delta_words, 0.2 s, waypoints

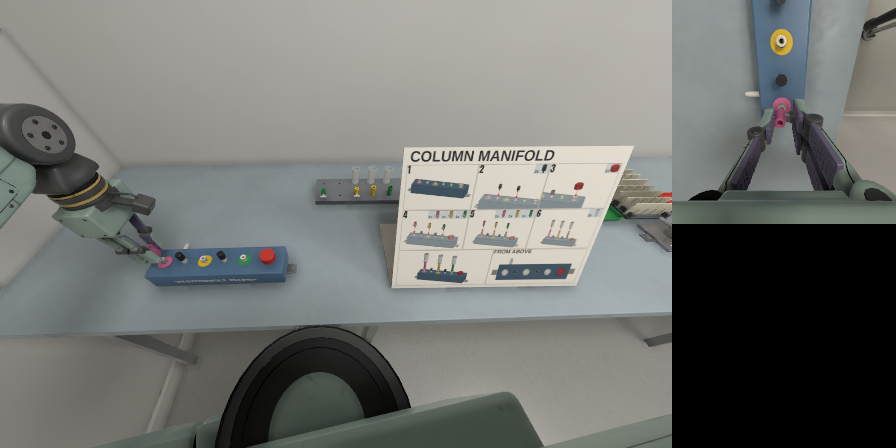R -379 381 255, 1 100 0, 3 0 -100, 22. Base. Head -10 50. Camera 484, 0 76 65, 100 0 0

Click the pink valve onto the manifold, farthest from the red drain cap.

R left 2 down 3 near 1 tipaway 0 close 11 B500500500
